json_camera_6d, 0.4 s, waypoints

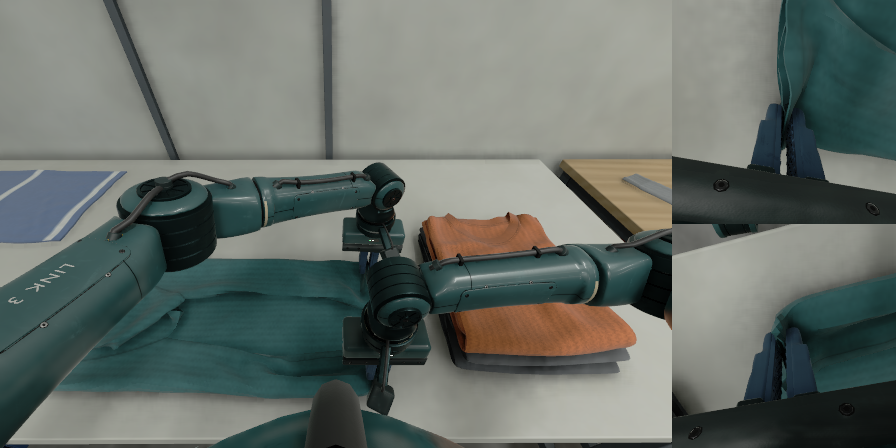R 63 230 462, -2 75 66, -100 -1 -2, 6. L 65 90 617, -4 73 69, -100 -4 -2, 7. Base. Head 0 42. Camera 1334, 0 -74 -67
{"right": {"position": [0.063, 0.230, 0.462], "rotation": [0.007, 0.662, -0.749, -1.000, -0.012, -0.021], "gripper": 0.006}, "left": {"position": [0.065, 0.090, 0.617], "rotation": [-0.014, 0.687, -0.726, -0.999, -0.036, -0.015], "gripper": 0.007}, "base": [0.000, 0.000, 0.000], "head": [0.000, 0.731]}

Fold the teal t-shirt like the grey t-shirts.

{"right": {"position": [0.022, 0.193, 0.427], "rotation": [0.007, 0.662, -0.749, -0.999, 0.043, 0.029], "gripper": 0.001}, "left": {"position": [0.025, 0.053, 0.583], "rotation": [-0.009, 0.686, -0.728, -0.999, 0.021, 0.032], "gripper": 0.002}, "base": [0.000, 0.000, 0.000], "head": [0.000, 0.729]}
